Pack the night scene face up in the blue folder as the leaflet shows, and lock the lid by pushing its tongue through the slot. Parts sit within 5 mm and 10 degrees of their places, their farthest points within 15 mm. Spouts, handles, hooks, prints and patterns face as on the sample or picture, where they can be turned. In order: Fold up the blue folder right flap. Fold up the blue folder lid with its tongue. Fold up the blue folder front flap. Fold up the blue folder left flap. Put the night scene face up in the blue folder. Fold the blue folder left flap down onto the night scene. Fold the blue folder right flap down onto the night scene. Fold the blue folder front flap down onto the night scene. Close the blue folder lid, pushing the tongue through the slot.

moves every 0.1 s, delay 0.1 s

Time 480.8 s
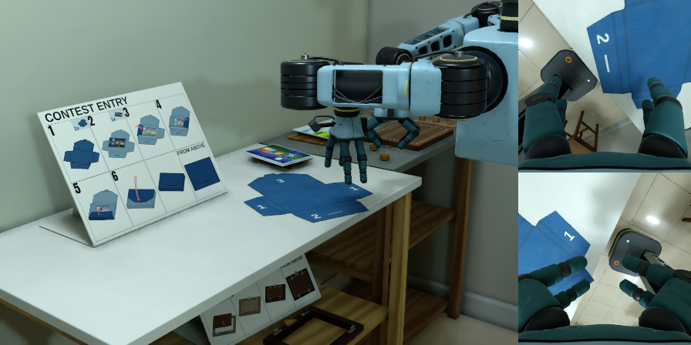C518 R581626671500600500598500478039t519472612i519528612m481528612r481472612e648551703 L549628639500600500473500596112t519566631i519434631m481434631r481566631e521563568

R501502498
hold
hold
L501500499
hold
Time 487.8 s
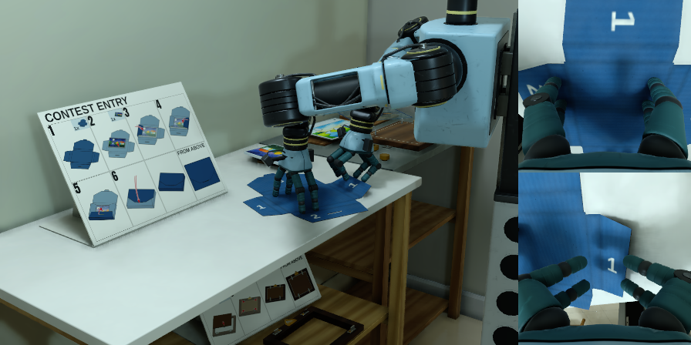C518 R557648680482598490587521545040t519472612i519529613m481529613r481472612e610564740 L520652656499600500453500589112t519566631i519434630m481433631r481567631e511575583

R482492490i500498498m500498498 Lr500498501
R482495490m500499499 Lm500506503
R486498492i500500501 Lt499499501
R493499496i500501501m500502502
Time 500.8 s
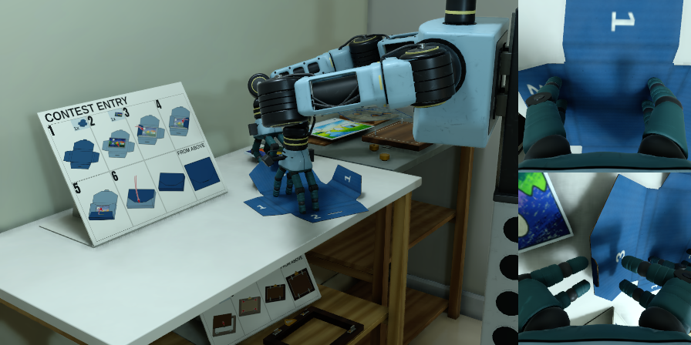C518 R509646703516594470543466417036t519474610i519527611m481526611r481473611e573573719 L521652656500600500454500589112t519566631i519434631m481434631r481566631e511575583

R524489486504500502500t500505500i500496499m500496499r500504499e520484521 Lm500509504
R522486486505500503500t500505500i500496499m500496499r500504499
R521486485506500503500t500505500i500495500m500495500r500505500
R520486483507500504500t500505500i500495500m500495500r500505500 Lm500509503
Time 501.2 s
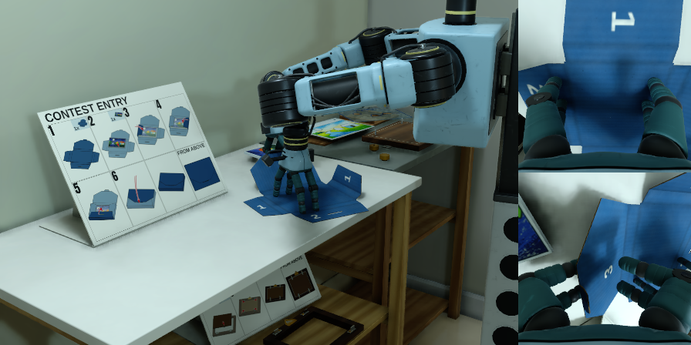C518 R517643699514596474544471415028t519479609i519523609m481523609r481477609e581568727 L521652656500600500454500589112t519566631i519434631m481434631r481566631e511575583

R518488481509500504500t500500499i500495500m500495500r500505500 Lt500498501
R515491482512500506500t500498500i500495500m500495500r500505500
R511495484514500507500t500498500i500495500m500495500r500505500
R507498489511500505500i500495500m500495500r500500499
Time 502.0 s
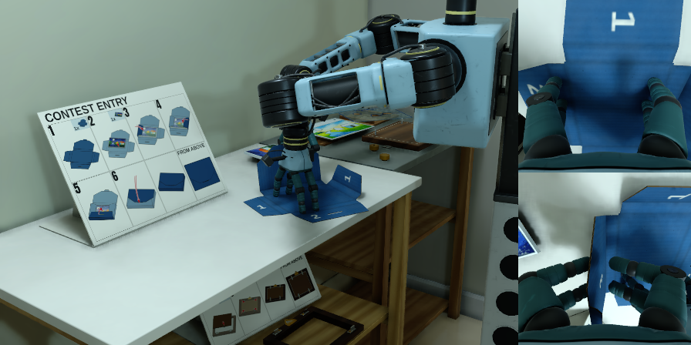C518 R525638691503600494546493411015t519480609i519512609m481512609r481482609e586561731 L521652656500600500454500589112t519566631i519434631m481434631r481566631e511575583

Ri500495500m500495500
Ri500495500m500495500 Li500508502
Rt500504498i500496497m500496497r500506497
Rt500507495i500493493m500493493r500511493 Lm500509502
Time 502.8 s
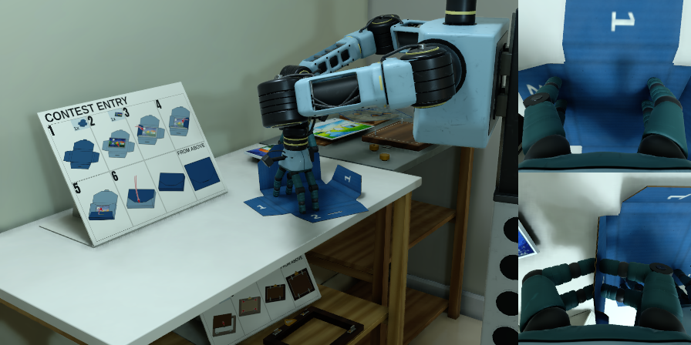C518 R525639691504600494546493411000t519487606i519501604m481501603r481488605e586561731 L521652656500600500454500589112t519566631i519434631m481434631r481566631e511575583

Li500508503
R501498499501500501500 Lt500498501m500509503
R502495497503500502500r500511493
R503492495505500503500 Lm500508504
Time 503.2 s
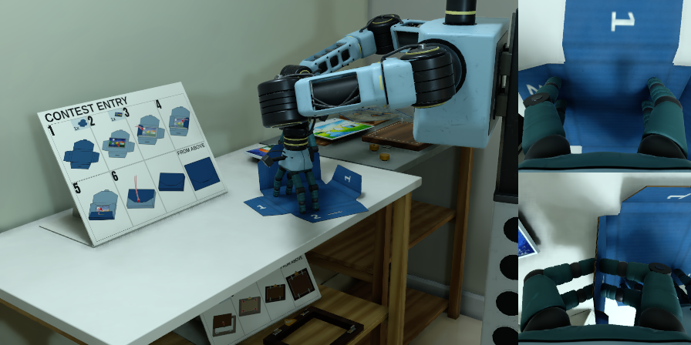C518 R525638691503600494546494411000t519488606i519500605m481500605r481488606e586561731 L521652656500600500454500589112t519566631i519434631m481434630r481566631e511575583

R503491494507499503500
R504491493507499503500
R504492493507499503500m500493494 Lr500496501
R505492492507500504500i500493494 Lm500509503
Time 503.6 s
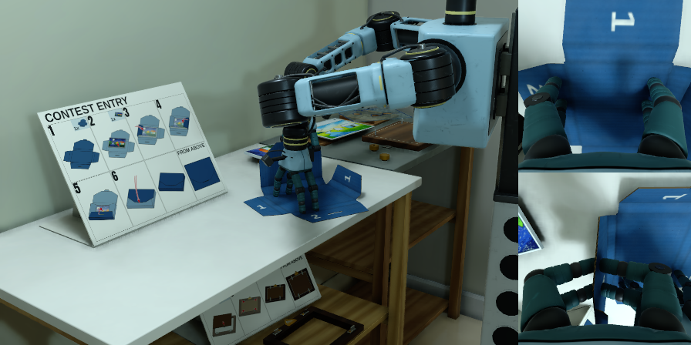C518 R526636689499600502546502411000t519488606i519501605m481501605r481489607e585559731 L521652656500600500454500589112t519566631i519434631m481434631r481566631e511575583

R505493492507500504500t500504497 Li500508504
R505493491507500504500
R505493490507500503500r500511491
R503497494506499502500
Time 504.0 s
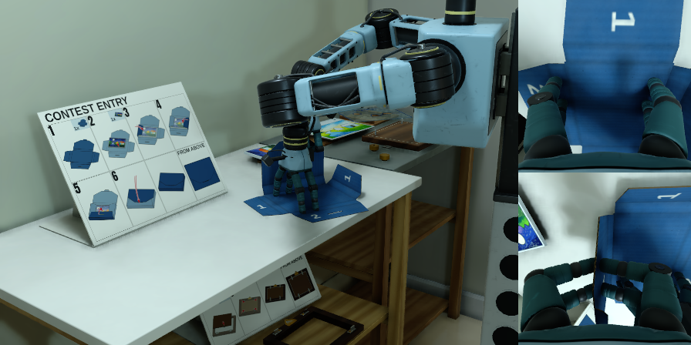C518 R527634686494599510545511412000t519488607i519501605m481501605r481489607e584557730 L521652656500600500454500589112t518566631i519434632m481434631r481566631e511575583

R501500499m500492493
R499506502 Li500507502
R500509502
R500512500500500500500
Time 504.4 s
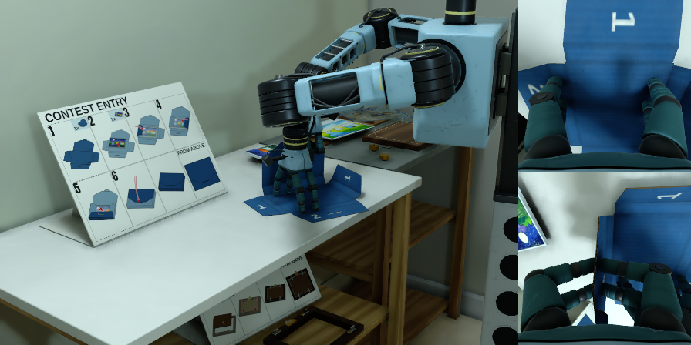C518 R527635686493599514546516412000t519488607i519501605m481500605r481489607e583557729 L521652656500600500454500589112t518566631i519434632m481434632r481566631e511575583

R501514499m500493494r500510492 Lt500497501i500507502m500508502
R499515502496500498500t500502499i500497498m500497498r500505497
R497511507490500495500t500499500i500501500m500501500r500500501 Lr500495502
R494506512485499492500t500498500i500503500m500502500r500498500
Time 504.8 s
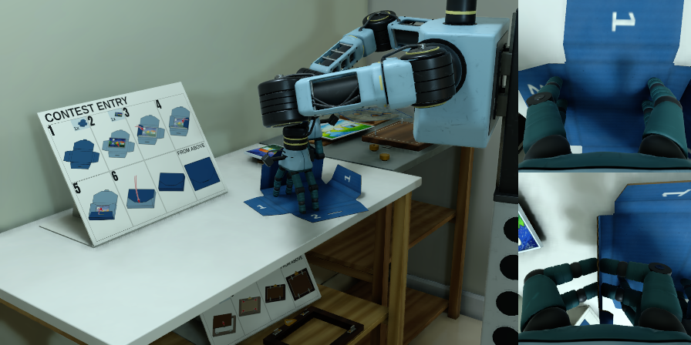C518 R527639686494599512545514412000t519488606i519501605m481501605r481488607e582558729 L521652656500600500454500589112t519566631i519435631m481435631r481566631e511575583

R493503515482500490500t500496500i500504500m500504500r500496500 Li500506502
R492501515481500490500t500489502i500519502m500519502r500488502 Lm500507503
R492501515480500490500t500488503i500521503m500523503r500486503
R492499515480500491500t500493502i500517503m500517503r500490502 Li500506502
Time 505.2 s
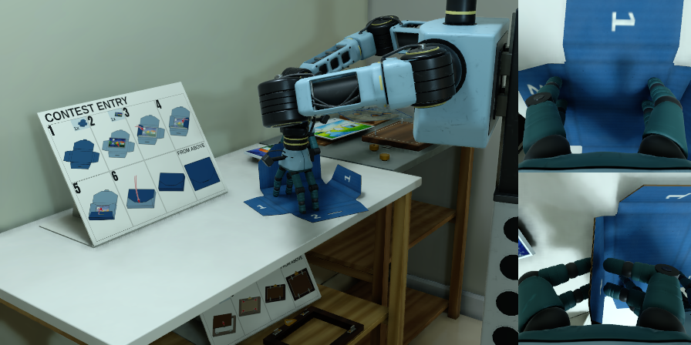C518 R525640690505600492546490412013t519481608i519510606m481510607r481482608e585562731 L521652656500600500454500589112t519566631i519434631m481434631r481566631e511575583

R492499515481500491500t500499501i500508502r500497501
R494500511485500493500r500501500 Lt500497501
R496500506491500496500t500501500
Lr500495503
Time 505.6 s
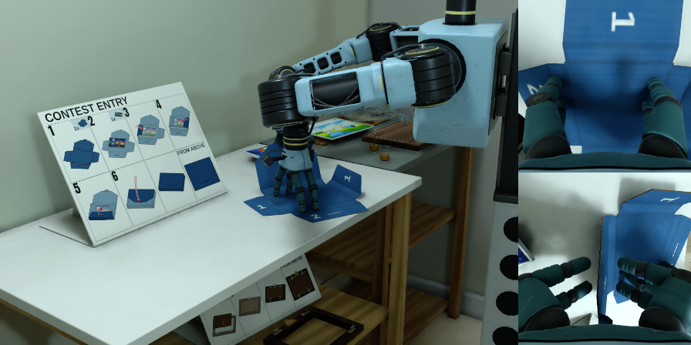C518 R523640695515595471544467416029t519477609i519522609m481523609r481476609e585566730 L521652656500600500454500589112t519566631i519434631m481434631r481566631e511575583

Lt500497501
hold
hold
R501491506499500499500 Lm500507502
R501481512497500498500 Li500506502r500495501
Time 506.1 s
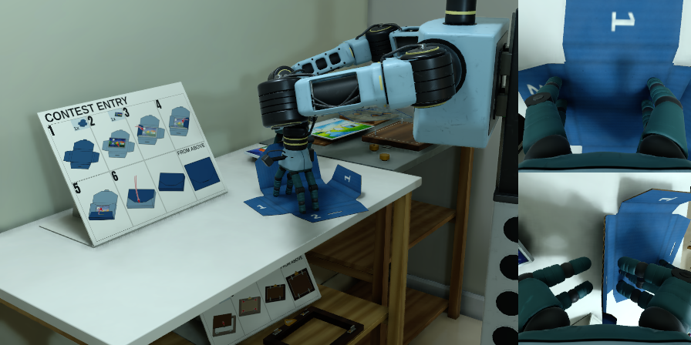C518 R523640695516594470543466417029t519477609i519523609m481523609r481476609e585567730 L521652656500600500454500589112t519566631i519434631m481434631r481566632e511575583

R501473517496500498500
R501470518496499498500t500496502i500504502m500504502r500497502
R502467515499495501500t500484513i500518515m500517516r500483515
R502463510502492504500t500480520i500520520m500520520r500481520 L501506499
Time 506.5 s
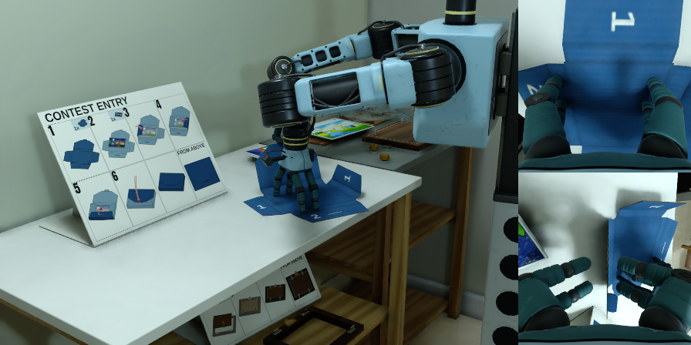C518 R523632700517592466543462418030t519477609i519523609m481523609r481476609e587564732 L521652656500600500454500589112t519566631i519434631m481434631r481566631e511575583

R502460504506487507500m500516517e508477504 L501499498
R503461499507484509500t500493508 L501492496501500500500t500493500i500510500m500511501r500492500
R505469492507481509500 L502485488504500502500t500487500i500513500m500513500r500487500
R508479484507480509500 L504479477508500504500
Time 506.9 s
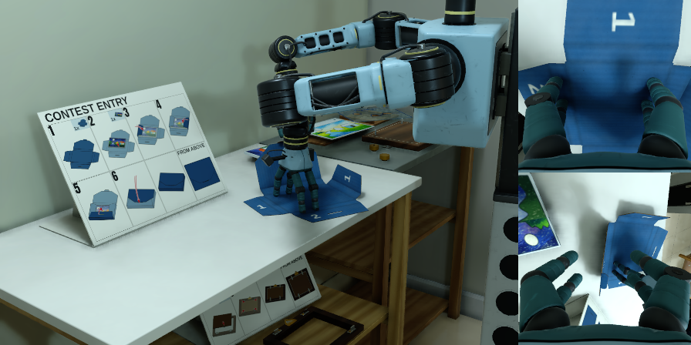C518 R523619702515595472555469423069t519457629i519542628m481542628r481458628e590558733 L521652656500600500454500589111t519564631i519437632m481437632r481564632e511575583

R510489477506479508500 L509475464512500506500t500489499i500510499m500509499r500490499
R511496473505479507500 L515475457515500508500t500489500i500511500m500510500r500489500
R511500471504479506500 L529480461515500507500t500488500i500512500m500511500r500489500
R512502472504478506500 L544487471513500506500t500487500i500512500m500511500r500488500
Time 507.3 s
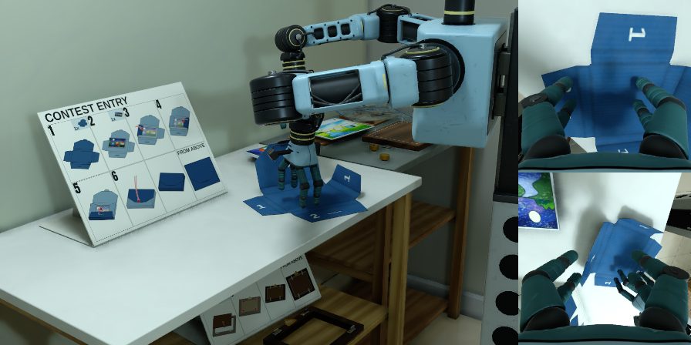C518 R526614697510598483575481437070t519457629i519543629m481543629r481457629e592554734 L523644646493599512454486588082t519549631i519451631m481450631r481550631e508570568

R512504473504478506500 L556494481510500505500t500488500i500511500m500511500r500489500
R512505475504478506500 L560499487508500504500t500488500i500512500m500511500r500489500e502512507
R510507477503478505500 L553501490507500503500t500488500i500512500m500512500r500488500e502512512
R509509479503478504500 L542502492507501503500t500489500i500512500m500512500r500488500
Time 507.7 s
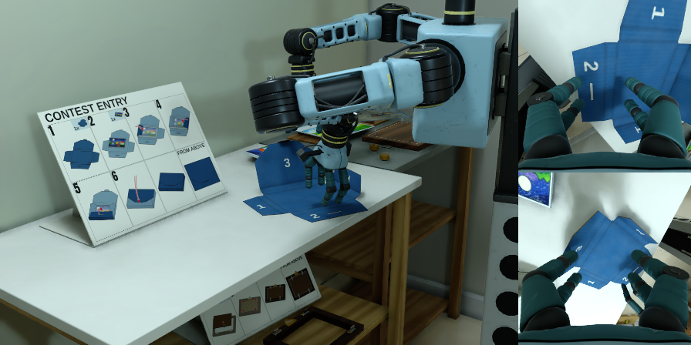C518 R530615688506599490590490458070t519457629i519543629m481543629r481457629e591554734 L539641638486596526456471585054t519534631i519464631m481463631r481537631e508572560

R507512482503477504500 L526502494505501502500t500495500i500505500m500511500r500489500
R505515485502477503500 L514503496504500501500t500497500i500506500m500506500r500494500
R504517489502477503500 L506503498502500501500i500502499m500502499r500498499
R503518491501477502500 L503503499502500501500t500489497i500516496m500514496r500486496
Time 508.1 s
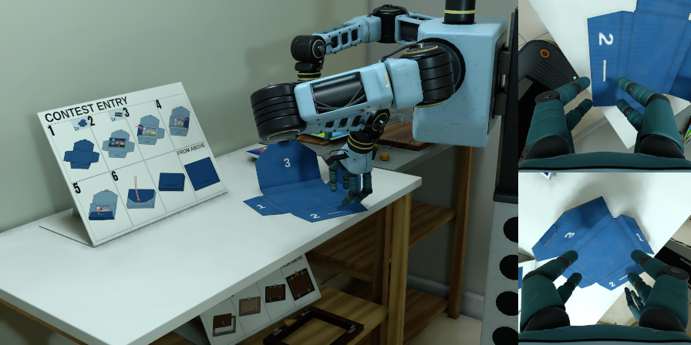C518 R532619681504600495598496483070t519457629i519543629m481543629r481457629e588555732 L550641636483593532457464583035t519524631i519473631m481475632r481525631e509575563

R503519492501477502500 L502503499502500501500t500499500i500502500m500502500r500498500
R503519493501477502500 L502503499503500501500
R503519493501477502500 L501503499503500502500
R503520493501477502500 L501503499503500502500
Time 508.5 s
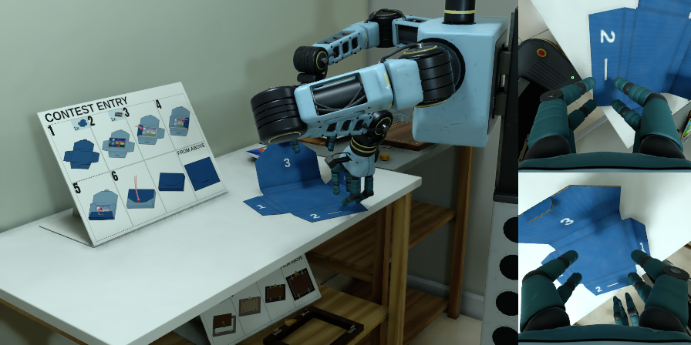C518 R533626679503600497599498511070t519457629i519543629m481543629r481457629e586557731 L551642636482592535457461582025t519521631i519479630m481480631r481520630e509577563

R503521493501477502500 L501503499503500502500i500499500
R502523494502478502500 L501504498503500501500
R502531495501483502500e493510495 L501504498503500501500
R501538496501489501500 L501503499503500501500
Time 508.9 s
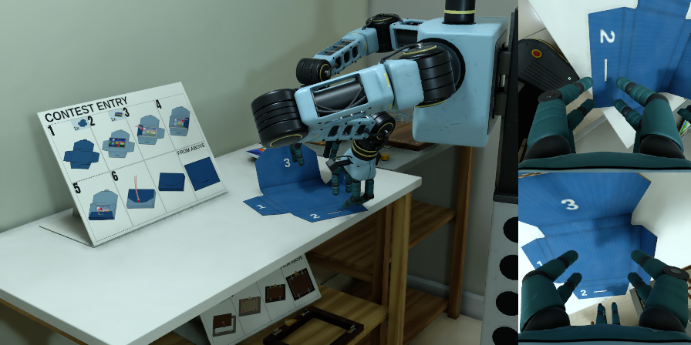C518 R533633677501600499593499537070t519457629i519543629m481543629r481457629e585560730 L551644636480590538458457580030t519523631i519477631m481477631r481522631e509578562

R502541498
R501538499 L501501500501500501500
R501529500
R501521500
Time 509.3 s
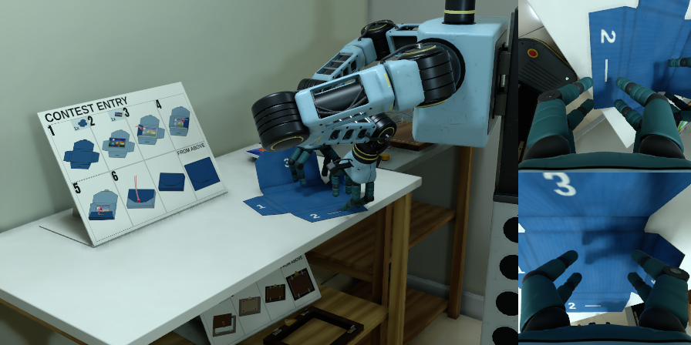C518 R534646676501600500589499546070t519457629i519543629m481543629r481457629e582565728 L551644636480589540459455579030t519523631i519477631m481477631r481522631e510579561

R501515499
R501512500
R501509499
R501508500
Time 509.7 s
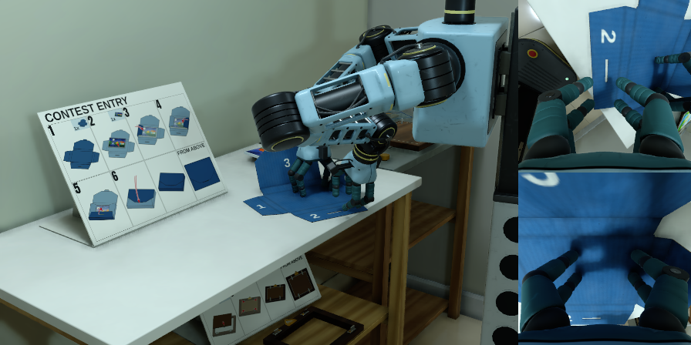C518 R533652676500600500589500546069t519457629i519543629m481543629r481458629e582568728 L551644636479589540459455579030t519523631i519477631m481477631r481522631e510579561

hold
R501508500
Rr500499501
Rt500499501
Rr500498501
hold
Ri500499501
hold
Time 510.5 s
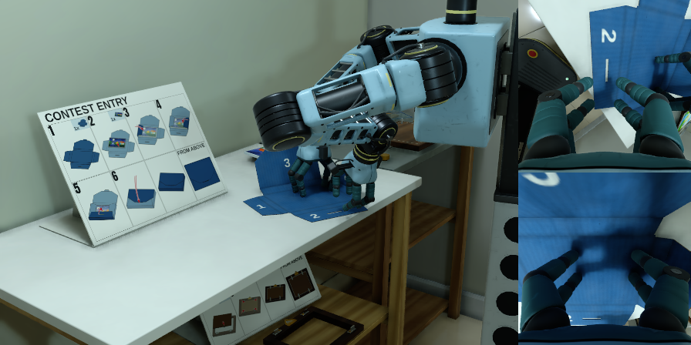C518 R533652676499600500589500546069t519458629i519543629m481543629r481458629e582568728 L551645636479589540459455579030t519523631i519477631m481477631r481522631e510579561

Rt500498501m500499501 L499499500
Rr500497501
Rt500498500
L499500501
Rt500498500r500497500
hold
Rt500498500
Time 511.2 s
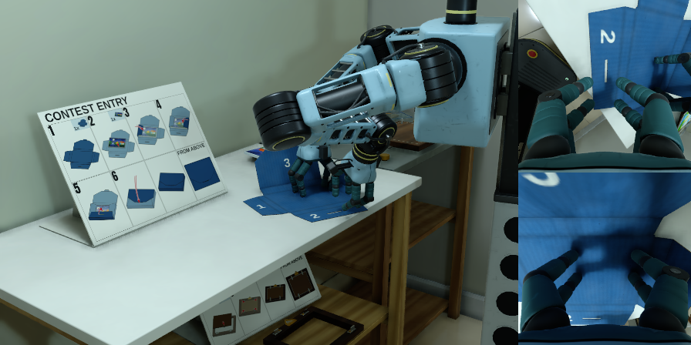C518 R533652676500600500589500546070t519457629i519543629m481543629r481458629e582568728 L550644636479589540459455579030t519523631i519477631m481477631r481522631e510579561

L500505501
L499513502500501500500
L498517505
Rr500496501 L496514507
L495507509
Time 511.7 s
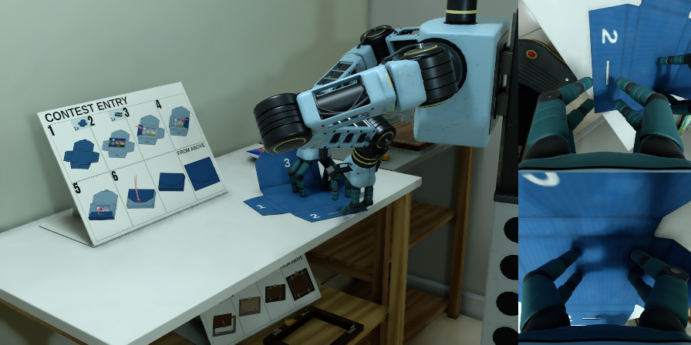C518 R533652676500600500589500546070t519457629i519543629m481543629r481458629e582568727 L550648637479589540459455579030t519523631i519477631m481477631r481522631e510581561

Ri500499501 L495503509
Rr500496500 L496501508
L497501506
L497499505
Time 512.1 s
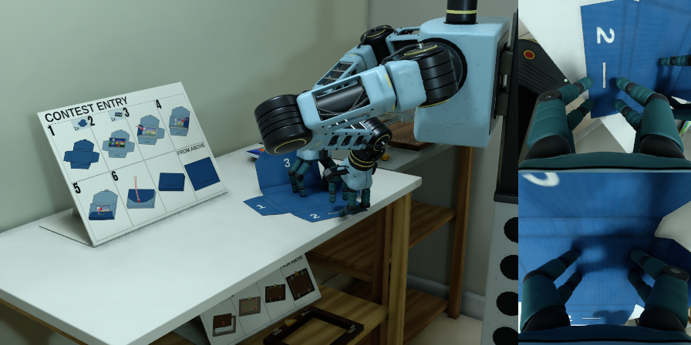C518 R533652676500600500589500546070t519457629i519543629m481543629r481457629e582568727 L549649639480589540460455580031t519523631i519476631m481476631r481522631e510581563

L498496504e498495503
Ri500499500 L497489504i500503500
L497481505i500505500m500504499
Rr500496501 L495477509i500506499m500506499
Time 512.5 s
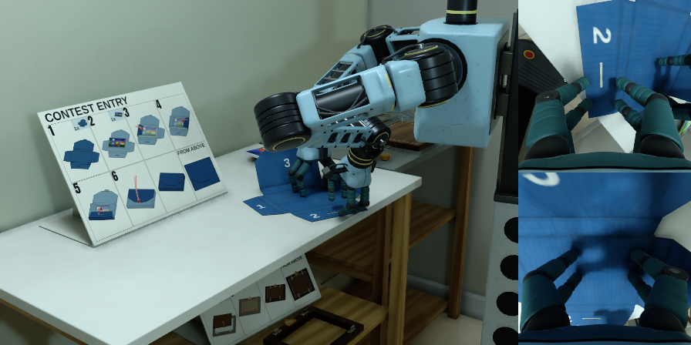C518 R533652676500600500589500546070t519457629i519543630m481543629r481457629e581568727 L548648640480589540459455580034t519523631i519473632m481473632r481522631e510580564

L493477513i500507499m500507499
L491480517i500509498m500509498
Rt500499500 L489483521i500510498m500510498
Rr500495500 L488488524i500512498m500511498
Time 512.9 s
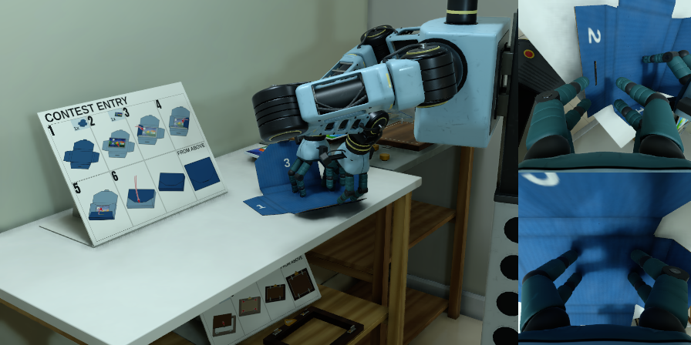C518 R533652676500600500589500546070t519456629i519543629m481543629r481457629e582569728 L547640642480590539459456580036t519523631i519471632m481471632r481522631e509576565

L487493526m500510498
L488498523i500507499
L492500516i500502500
Rt499500500m500500501 L498497503499500499500t500507500i500491501m500491501r500508500
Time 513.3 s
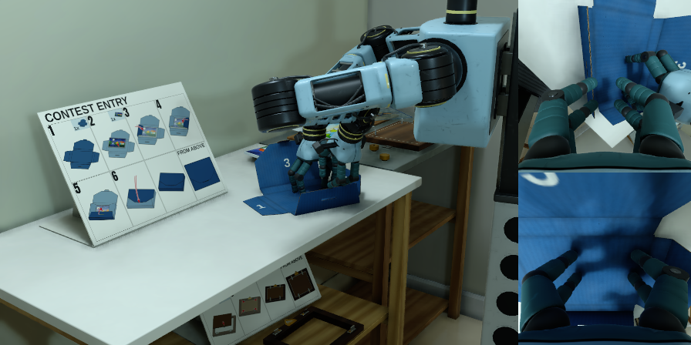C518 R533652676500600500589500546070t519456629i519543629m481543629r481457629e582569728 L543637650480589540459455580024t519523631i519483630m481483629r481522631e508574569

Rr500495501 L506490487496500498500i500488502m500488502
L513494474493500496500i500488502m500488502e498491493
Rt500501501 L517507465492500496500i500492501m500492501
L511525464r500501500
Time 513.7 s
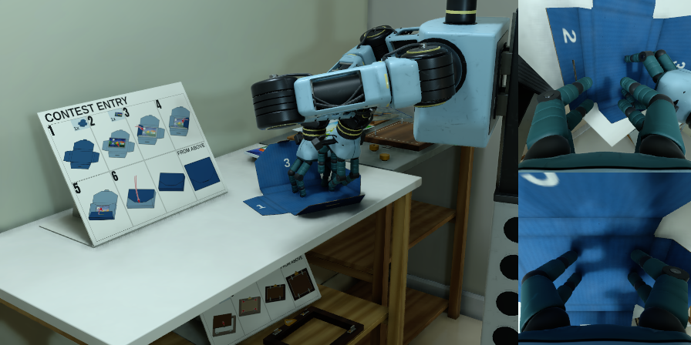C518 R533652676500600500589500546070t518456629i519543629m481543629r481457629e582569728 L544635648481591537459459581039t519529631i519474631m481474631r481529631e508572569

L496538467499500500500
Rt501501500 L477538480504500502500
Rr500495500 L461527498508500504500
L453513511508500504500e501495479
